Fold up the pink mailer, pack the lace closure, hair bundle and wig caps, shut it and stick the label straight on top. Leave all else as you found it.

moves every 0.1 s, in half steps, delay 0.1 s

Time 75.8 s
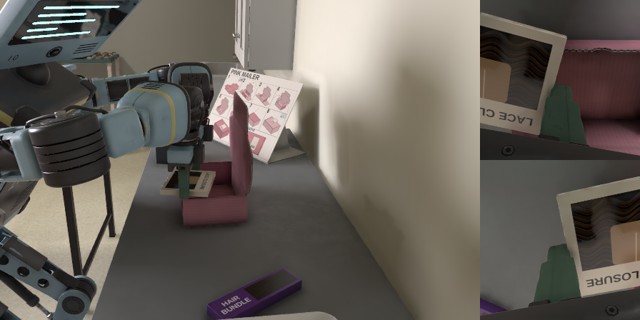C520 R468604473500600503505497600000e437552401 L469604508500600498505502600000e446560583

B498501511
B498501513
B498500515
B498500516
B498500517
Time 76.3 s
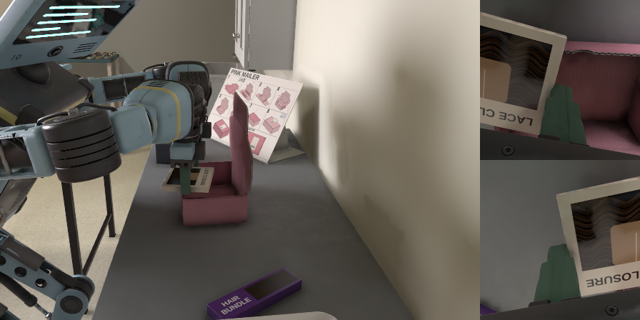C520 R468604480500600503500497600000e440552406 L467604515500600498500502600000e441560588

B498501517
B498501517
B498501516
B499500515
B499500513
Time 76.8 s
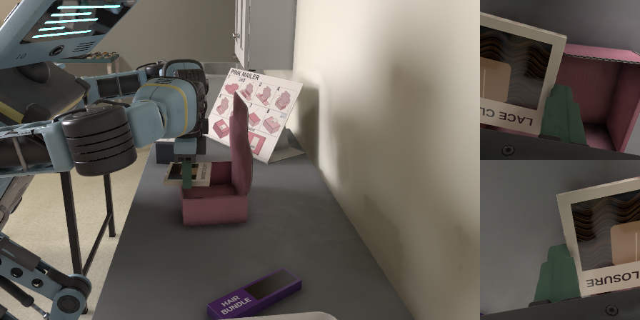C520 R468604488500600503494497600000e445552413 L465604523500600498494502600000e434560595

B499500511
B499500508
B499500506
B499500504
hold
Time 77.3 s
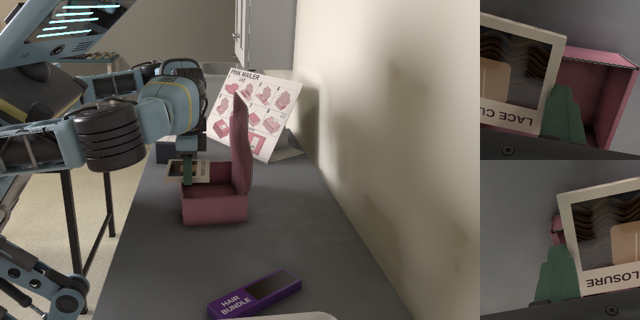C520 R468604491500600503491497600000e447552416 L464604527500600498491502600000e430560597

B500500503
B499501507
B499501511
B498500514
B498500515
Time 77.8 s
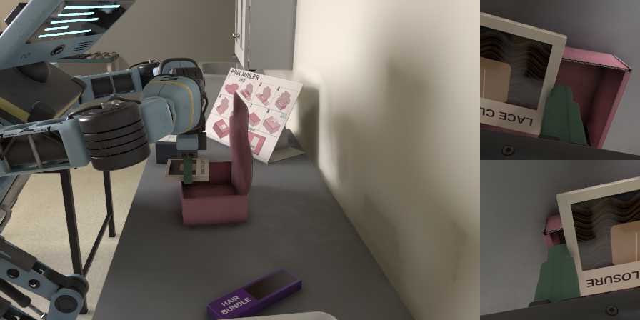C520 R467604496500600502488497599000e449552419 L462604531500600498488502599000e427560600

R496500504 B498500515
B499501514
B499501512
B499500508
hold
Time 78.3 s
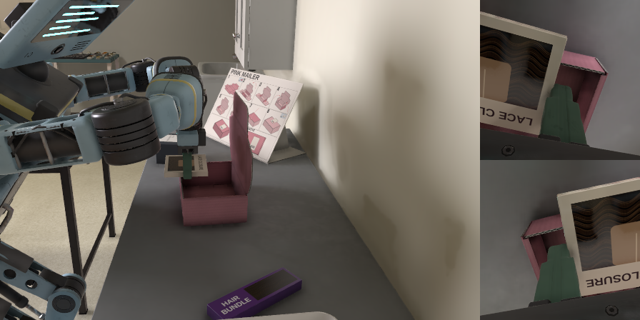C520 R466604501499600502483497599000e451552424 L460604536500600498483502599000e421560604

hold
hold
hold
hold
hold
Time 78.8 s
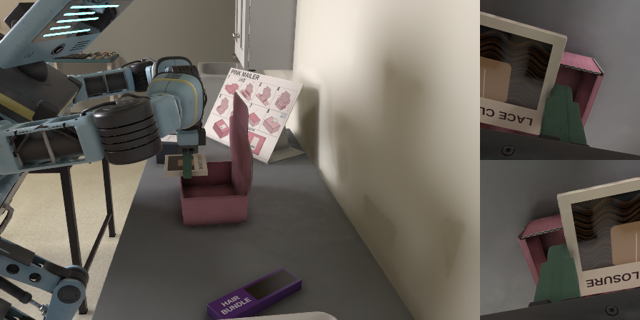C520 R466604501499600503483497599000e451552424 L460604536500600498483502599000e421560604

R532506513 L534506500
R567514521502498500500 L567514509498498500500
R579524524 L580526512
R571534521 L572536510
R546554515502498500500e507528527 L547556505
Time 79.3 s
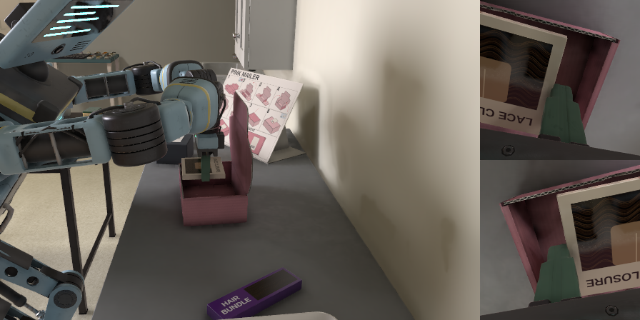C520 R481609505499600502483498598000e453556431 L474609539500600498482502598000e424563599

R523574512e506536515 L524574499
R509584509e505542508 L512584497
R503582508e502542502 L508582495
R501558506e502530504 L504558496
R499532506e500516500 L501532494
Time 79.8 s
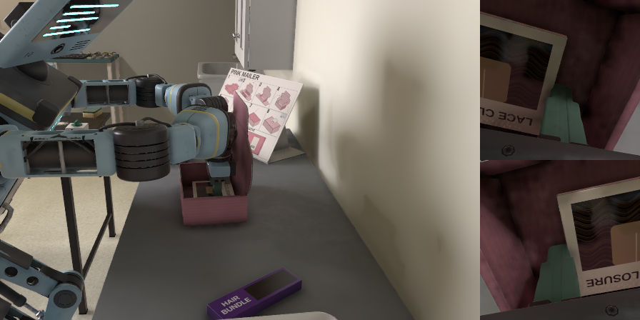C520 R485628505499600502482498598000e454565434 L478628540500600497482503598000e425573598

R496518504 L499518494
R496514504 L499512494
R498510498 L498510502
R501502492 L499504508
L499500508
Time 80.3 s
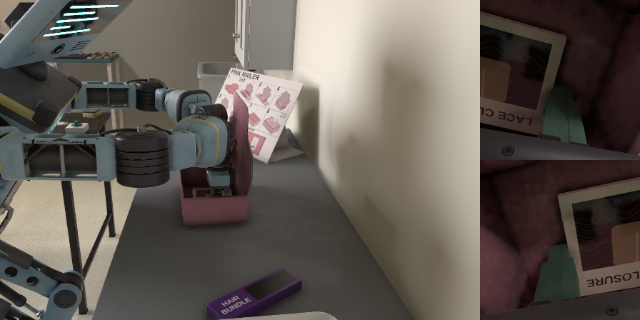C520 R485631505499600503482497598000e454567433 L478631541500600497482503598000e424575599

R502500496
hold
hold
R500496498 L498496504
R499484494 L499484506
R497444494 L496444504e499466506
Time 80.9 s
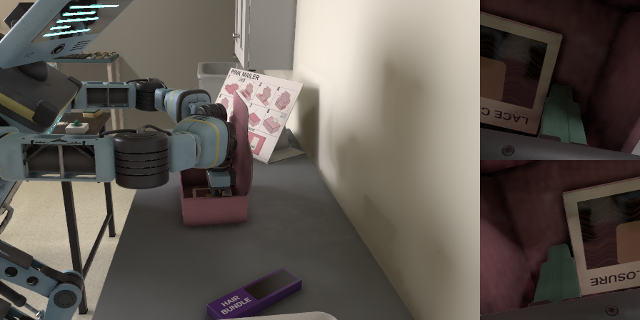C520 R485630504499600503482497598000e454567432 L478630542500600496482504598000e424574600

R492404497 L490406499e499446506
R475388495 L475388493e495444509
R466398485500498500511 L458398498e488448517
R489440449500492500500 L441434532502500496500
R519482410500484500523 L427470572503500492500
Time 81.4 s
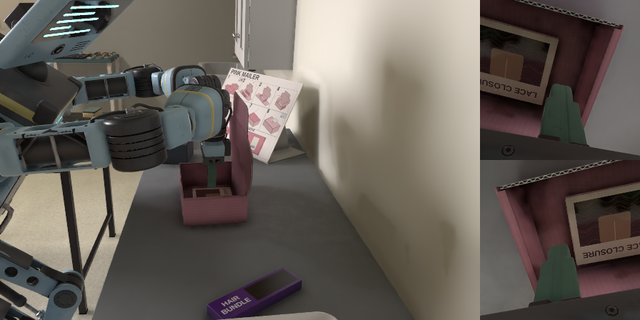C520 R480607501500600504480496598005e452555425 L471607542501600497482503598000e420561606

R534506388498480502500e481508416 L419490591505500489500
R536506386498480500511e477506418 L417490593505500489500
R534504388498480500500e476506426 L415488593503500490500
R534506388498480500511e472508431 L415490593503500492500
R536502388498480498500e471506437 L417488593505500491500
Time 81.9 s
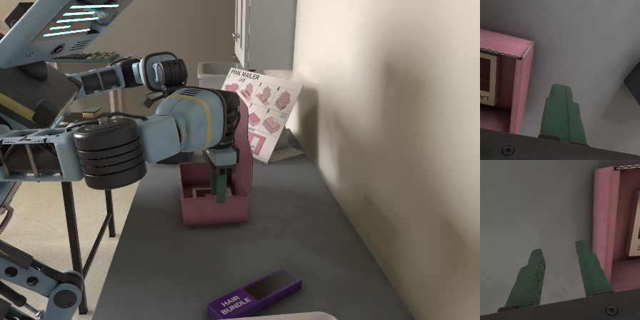C520 R490607468499600502462497592045e446557404 L447603569513599501483502598000e396561631

R534504388498480498511e470508441 L423490587505500491500
R534504388498480500500e470510449 L452494555
R534504388498480500512e473506455
R536506388498480500500
R536506388498480500511 L502502500
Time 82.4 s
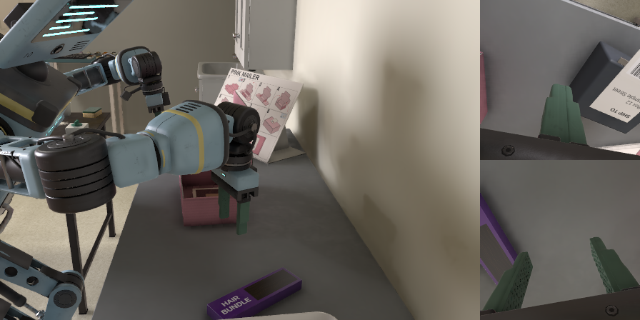C520 R498608441499600501447499585068e438559390 L436601581517598503483500599000e381562640

R535504390500478498500
R531504398500480498500
R519502436498488498500
R508500477
hold
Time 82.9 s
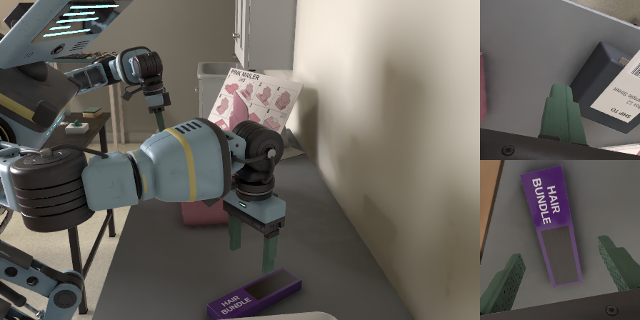C520 R505609417500600500434500575079e435561386 L436601581517599503483500598000e381562640

R500500502500500500500
hold
R502504502
R508524503500502500500e505502506
R515548506500504500500e509508511
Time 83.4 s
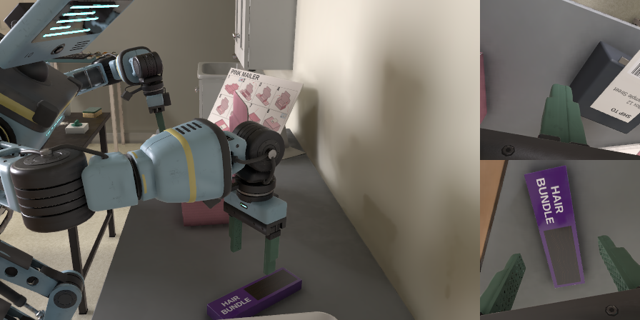C520 R505610418500600500434500576079e435561386 L436601581517599503483500598000e381562640

R517560510500504500500
R517562510500504500497
R511554505500502500497
R504544502
R500540500
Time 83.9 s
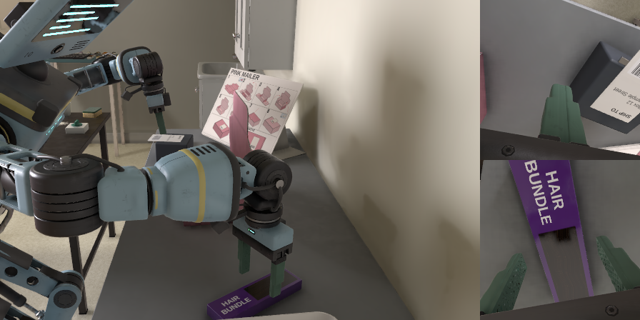C520 R509625419500600500437500577076e438567389 L437601581517599503483500598000e381562640

R500538500
R500524500
hold
hold
R500498500500500500484
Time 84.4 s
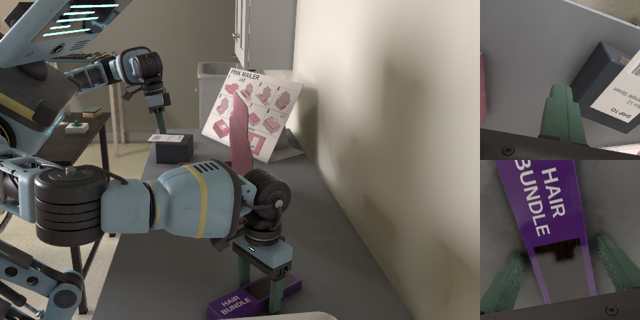C520 R509631419500600500437500577076e438569389 L436601581517599503483500598000e381562640

R500500500
hold
hold
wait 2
R500500500500500500497
hold
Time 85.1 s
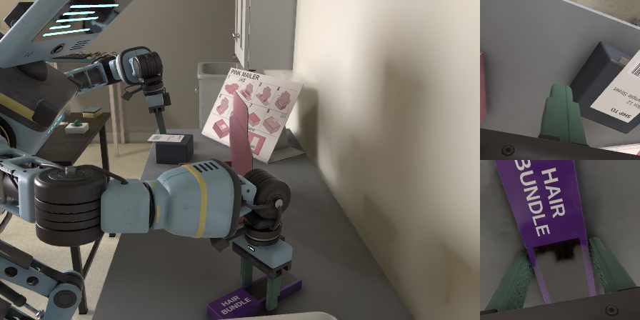C520 R509631419500600500437500577060e438569389 L436601581517599503483500598000e381562640

R500500500500500500497
hold
R500500500500500500497
hold
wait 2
R500450500
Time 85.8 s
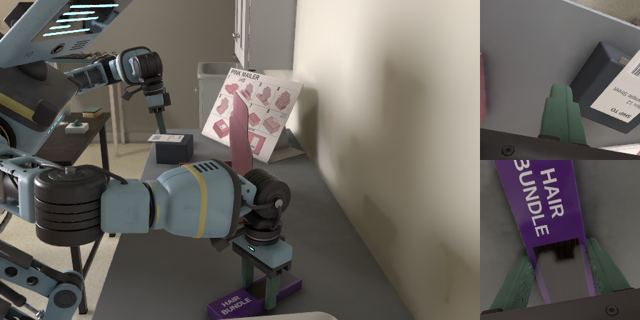C520 R509631419499600500437500577054e438569389 L437601581517599503483500598000e381562640

R498400498e493458495
R484380498500498500500e484450486 L498500500
R464398498500492500500e479458476
R434436505500482500500
R414472521500474500500
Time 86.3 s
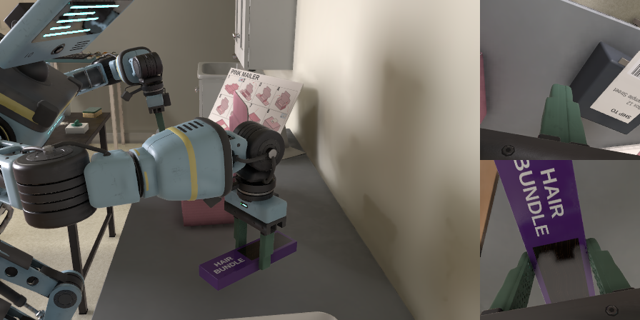C520 R501607420500600500432500573054e433560384 L436601581517599503483500598000e381562640

R428494560500470502500
R456500597500468502500
R475502619500468502500e539492542
R481502621500470500500e544488554
R483500621500470500500e547490561
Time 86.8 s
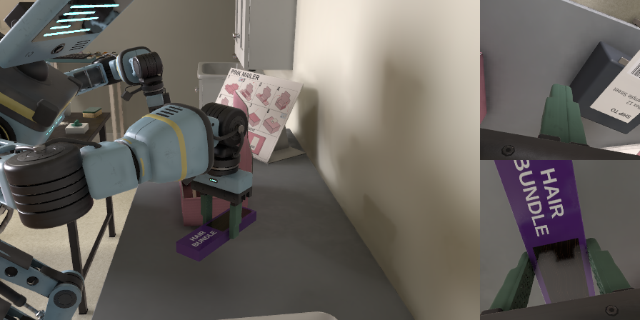C520 R489606444500600500414500551054e436558388 L436601581517599503483500598000e381561640

R482502619500468500500e545494566
R484500618502468500500e544492572
R484500618502470500500e541490578
R482500619500470500500e537492585
R482500619500470500500e534496589
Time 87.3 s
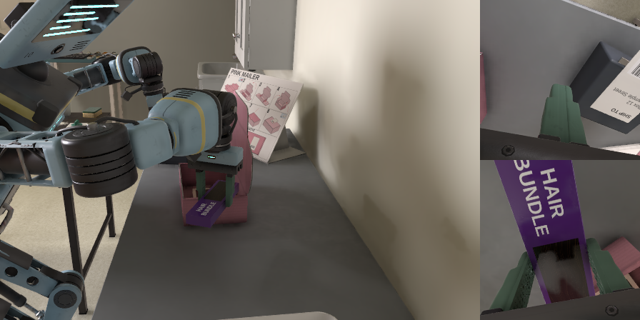C520 R485606476500600500403500524054e448556408 L436601581517599503483500598000e381562640

R482500619500470500500e530500597
R484500618500470500500e522498596
R484500618502470500500e517494603
R482500617502470500500
R482498619500468500500
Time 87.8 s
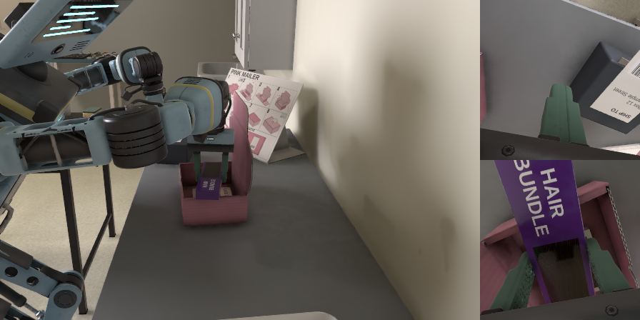C520 R479606511500600500400500493054e453556435 L436601581517599503483500598000e381562640

R486500610500470500500
R489500570502482500500
R496500523
hold
hold
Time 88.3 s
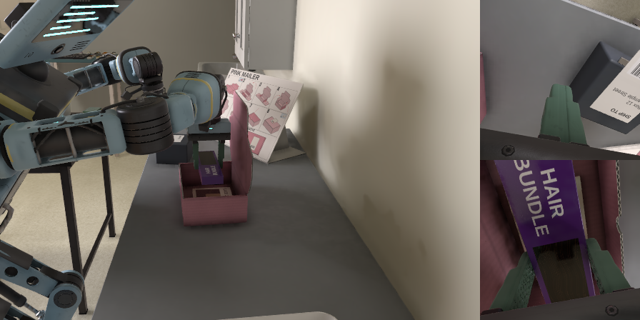C520 R478606523500600500402500482054e453557450 L436601581517599503483500598000e381562640

hold
hold
R502532500e502510502
R504564502e502524500
R506578501
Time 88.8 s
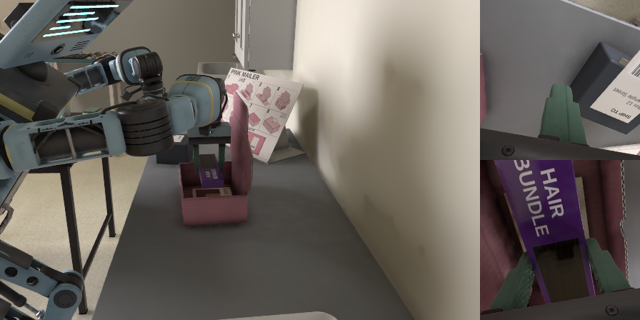C520 R478613523500600500402500482054e453559450 L436601581517599503483500598000e381562640

R506570501
R502554500
R502528502
R500516502
R500514500500500500505
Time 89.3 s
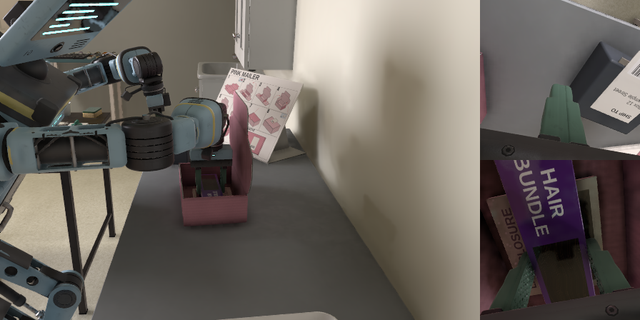C520 R479626523500600500402500482054e453566450 L436601581517599503483500598000e381561640

hold
hold
R500500500
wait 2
R500496500500500500512 L506504534498476500511
R498486500 L511510565496452502523
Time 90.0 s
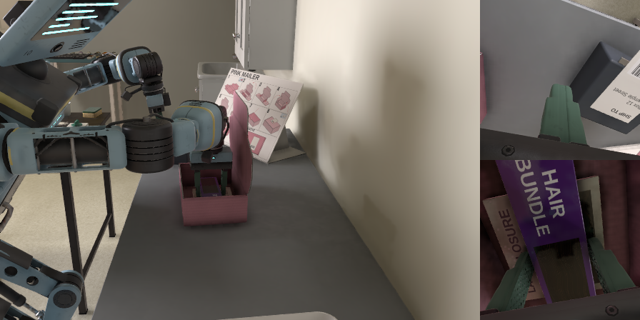C520 R479626523500600500402500482067e453567450 L437602583516599503476501597002e380562640

R496454500 L510512579494440505500
R490422499 L510512579494440505518
R475410495e499448490 L512510579494440503500
R464418486500504500500e498448478 L512512577494440503511e475506509
R467448455500526498500e500468446 L512512577494440505500
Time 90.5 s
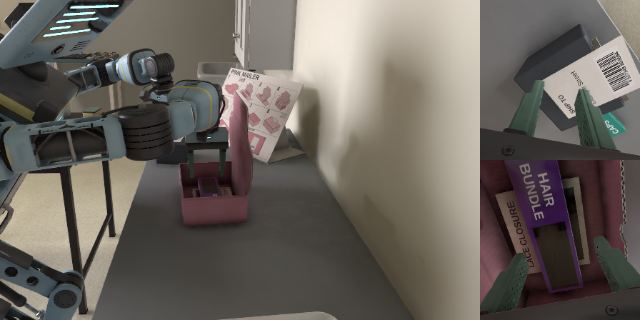C520 R474609522500600500401500483071e453557447 L440605604510599505428504570045e371565643

R476474424504548496497e501478411 L512508577494440505512
R480496408506558497500e497492394 L510514575494440505500
R482494405506560497497e489490393 L512510575496440502511
R480496406506562497500 L512512575496442502500
R482494405506562497500 L512512575494442505512
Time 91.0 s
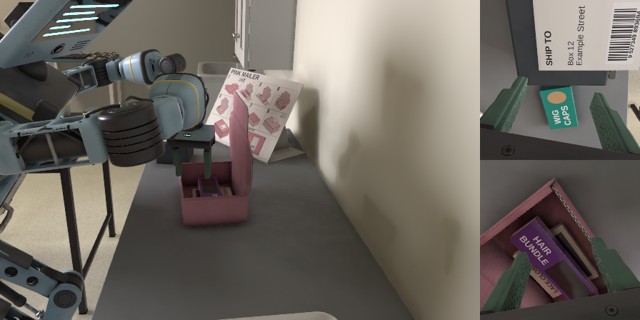C520 R468604499505600504406504533065e451553421 L444608625504600503402503521068e368565644

R482494407506560497500 L512512575494440505500
R482494407506560497497 L512510571496444502500
R482494405506560495500e456492410 L507506546498466502500
R482494405504560496500
R480494406504560498500
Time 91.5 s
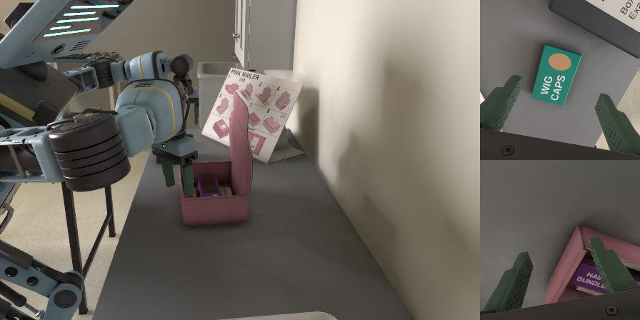C520 R464603474512599505438504578062e440552396 L446610639500600500401500483080e370566644

R482494405506560497496
R482492405506560495500
R483492413504556496500
R488496445502536498500
hold
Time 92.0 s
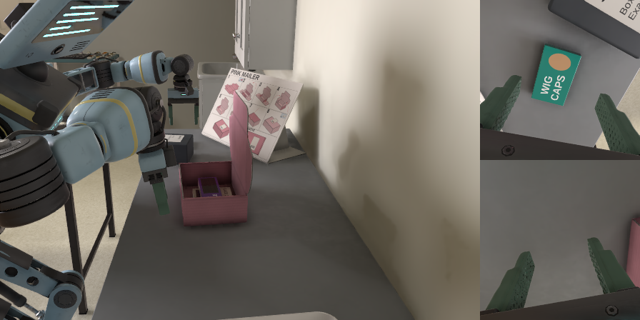C520 R459601452518598503483500598058e426556377 L446610638500600500401500484080e370566644

hold
hold
L501528508500502500500
L502558518500506500500
L501574524500508500500
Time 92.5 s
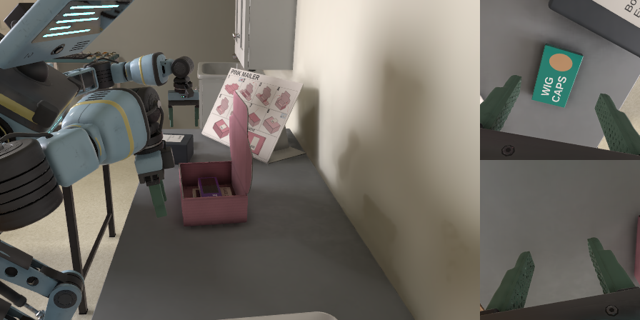C520 R459601452517598502483501599058e426556377 L446616640500600500401500486080e370568644

L502568522500508498497
L501554514
L500540504500502500497
L500532500e502500500
L500530500
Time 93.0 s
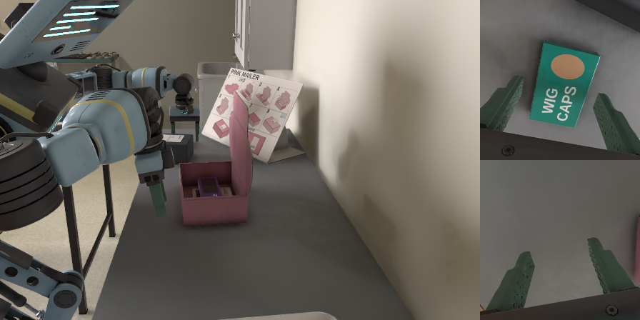C520 R459601452517598502483501599058e426556377 L447630643500600500401500489076e370571644

L500516500
hold
L500500500
L500500500500500500485
hold
hold
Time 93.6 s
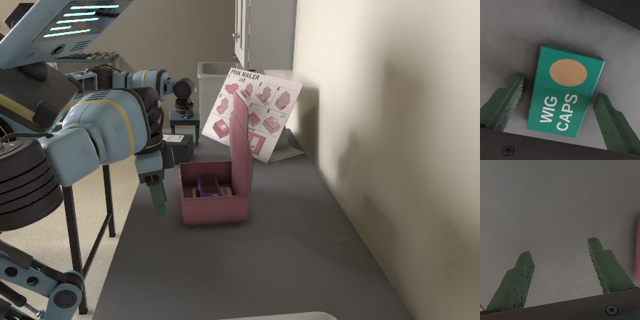C520 R459601452517598502483501599058e426556377 L447632643500600500401500489065e370572644

hold
hold
hold
L500500500500500500497
hold
L500500500500500500497
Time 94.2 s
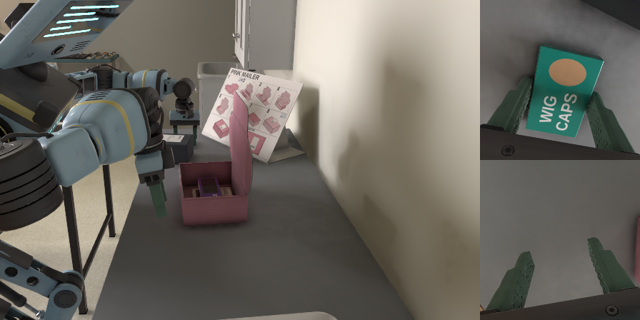C520 R459601452517598502483501599058e426556377 L447632643500600500401500489058e370572644

hold
L500500500500500500497
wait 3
L500454500
L502406496
L504388485500504500500
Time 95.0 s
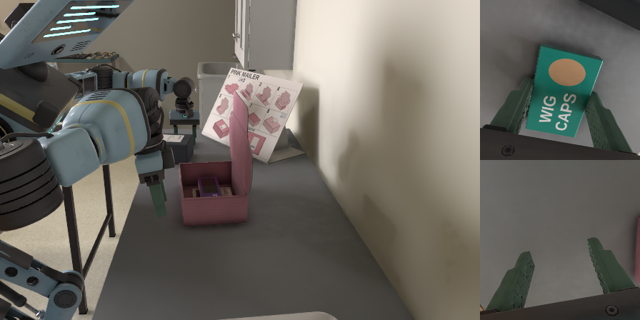C520 R459601452517598502483501599058e426556377 L447625643500600500401500489055e369569644

L509402467500510500500
L519434436500522500500
L526466407500534500500e541486488
L531490394500538502500e548488483
L531498390500538500500e552492480
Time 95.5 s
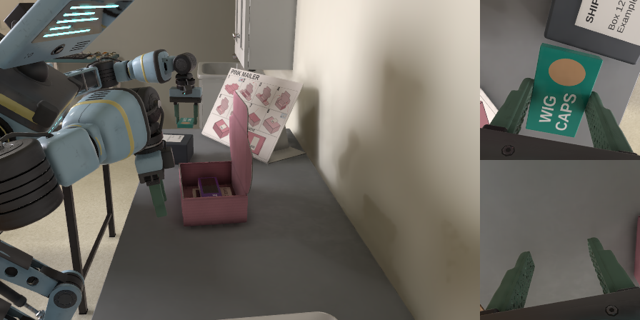C520 R459601452517598502483501599058e426555377 L451607627500600500400500509055e377565641

L531502390498540500500e554498478
L531502390498540500500e558496474
L533498390500538500500
L531498390500538500500
L529502390500538500500
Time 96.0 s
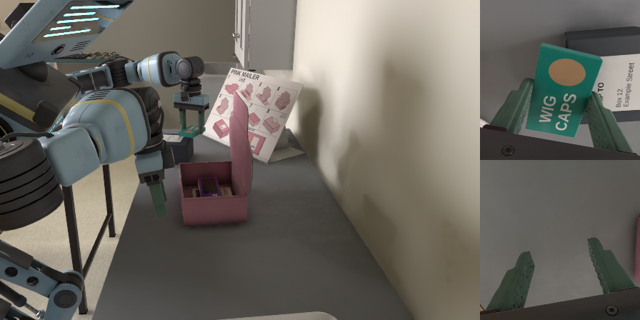C520 R459601452517598502483501599058e426556377 L460607595500600500412500547055e394564633

L531502390500540500500
L533500390500540500500e565492447
L531500392498538500500e566488439
L531500390498538500500
L531500390500538500500
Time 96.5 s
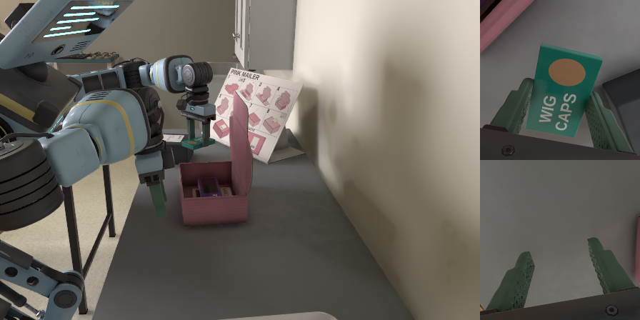C520 R459601452517598502483501599058e426555377 L467607569500600500431500573055e412563618

L531502390500538500500
L531500390500538500500
L529500392500540498500e549492412
L529500392500540498500e543488409
L531500392500538500500
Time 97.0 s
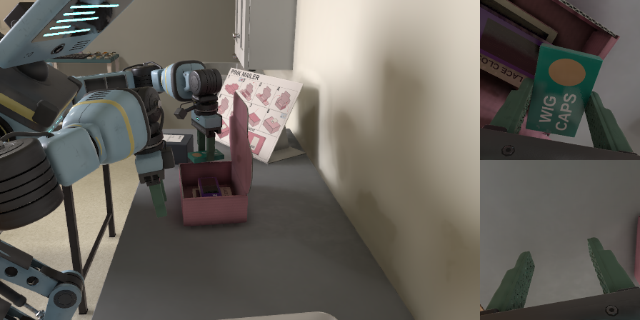C520 R459601452517598502483501599058e426555377 L475607539500600500462500593055e426561594

L529500398500536500500
L517500436498522498500
L506500477
L500500502500500500500
L500500502500500500500
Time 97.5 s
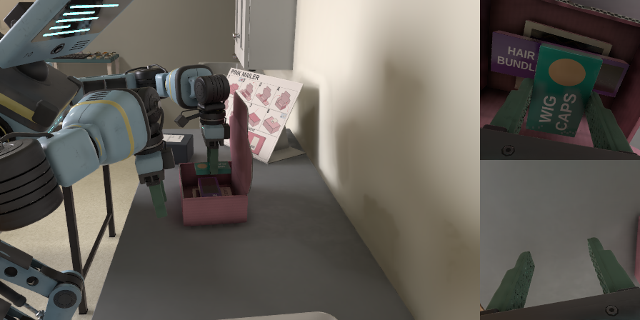C520 R459601452517598502483501599058e426555377 L479607522500600500482500598055e430562581

L500500500
L500502500
L502520502
L504542502
L504552502
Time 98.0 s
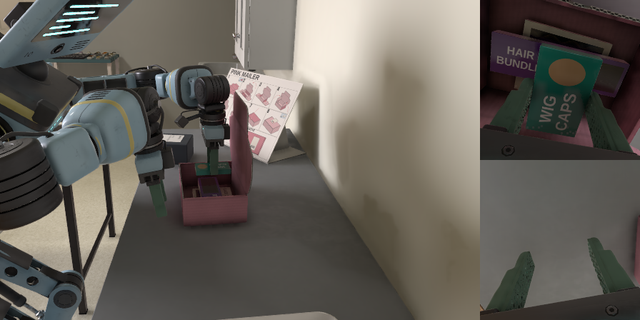C520 R459601452517598502483501599058e426555377 L480610522500600500482500598055e430564581

L504550502
L502536500
L502524500
L500516500
L500516500500500500505e498500504
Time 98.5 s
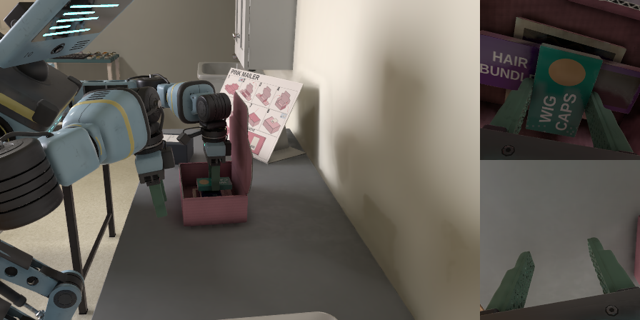C520 R459601452517598502483501599058e426555377 L481621522500600500482500598055e430569581

hold
L500502500
hold
hold
hold
R524490514502474500497e507490509 L500496500500500500512
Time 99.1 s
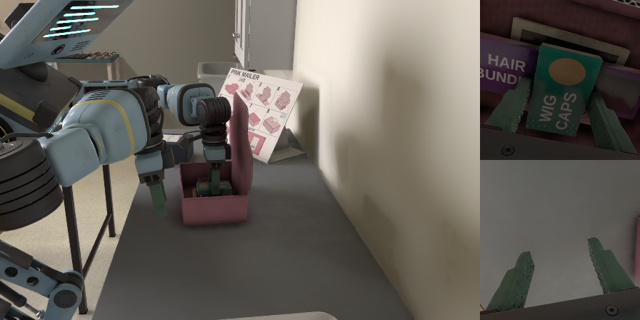C520 R459601452517598502483501599058e426556377 L480622522500600500482500598060e431569581

R547478529502448500500 L500488500
R560472536502438500497 L496464498
R558474536500436500493 L488440497
R556474534500436500500 L475430495
R554474534502436500497 L468436497500504500495
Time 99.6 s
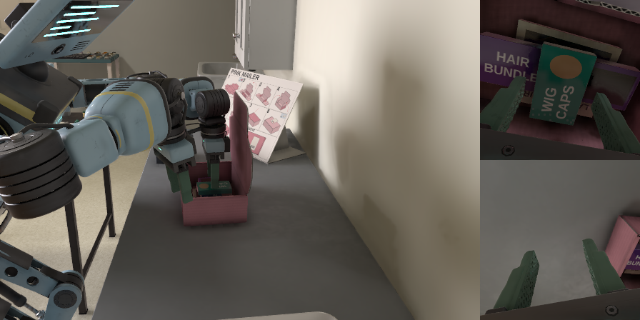C520 R473595460513598512435500576048e433554385 L478611521500600500482500598072e430564582

R556476534502436500500e531492541 L474452521498526498500
R556476536502436498496e531486547 L489466547495550494494
R556474536502436498500 L496472561495560494500
R556474534502436498497 L496472561495564494495
R556476532500436500500 L494474559495564494500
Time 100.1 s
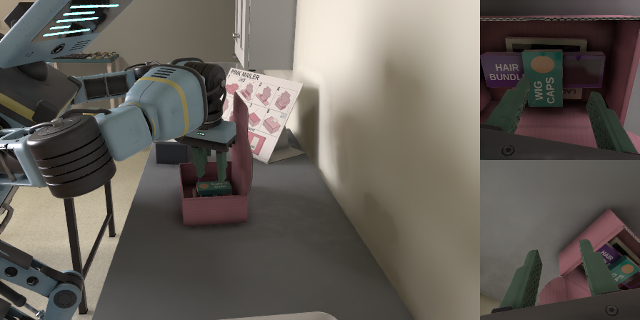C520 R488588470504598518404499526038e442552398 L474601533504600496524503597056e425560595

R558474534500438498497 L496474559495562492494e472496557
R568480535502446498500 L496474559495560492500e475494549
R576486536502456498495e530490593 L496474555497560494495e473496545
R556506558500474498500e524492594 L496472555497560494500e472496541
R525526584500490498500e517502581 L494472557495562494495
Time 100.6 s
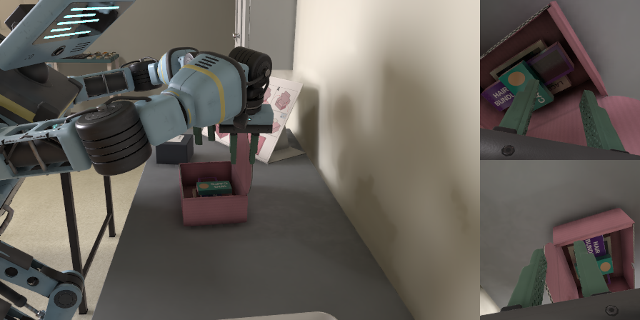C520 R504583478496598519401500484030e450550421 L473594546506599489569504573045e418559609

R505530566 L492474561495562494500
R501512528 L495472563495562492496
L511468567497556494500
L530466575498546496500
L558474568498530498500
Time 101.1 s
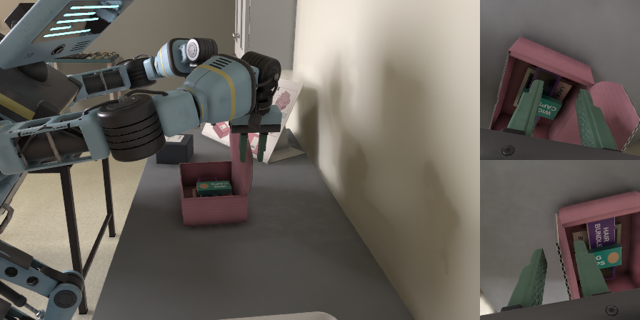C520 R505587489497598519402500482030e452551428 L474586564504598482596501527036e413559616

L582484554500512498494
L579506502
R502500498500500500485 L558526444502500500486e541498433
L533528436e529500451
L513514468
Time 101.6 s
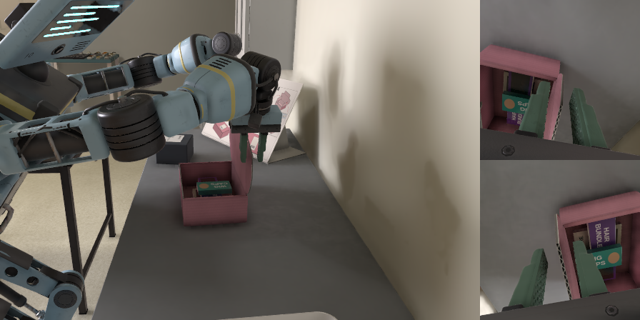C520 R506587489497598519402500482016e452551428 L491586565503598481599501517016e422557602

hold
R498498502500500500485 L500500500500500498484
hold
R500500500500502500500 L500500498500498500500
R494500501500520500500 L494500497500480500500
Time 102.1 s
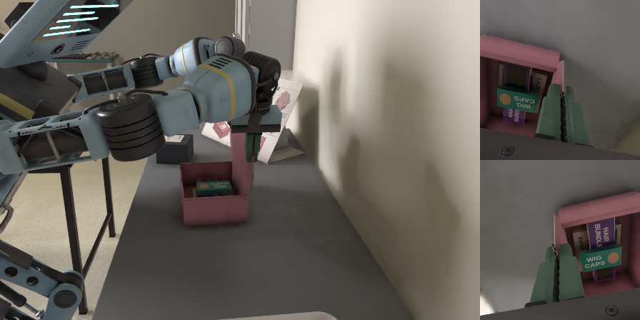C520 R505587489497598519402500482002e452551428 L492587563503598481598500518002e422557602

R484500500500546500500 L485500494500454500500
R478500502500562500500 L481500490500438498500
R476500505500566500500 L480500486500434498500
R477500507500566502500 L484500484500432500500e490494515
R477500510500566502500 L486500483500432500500e491492511
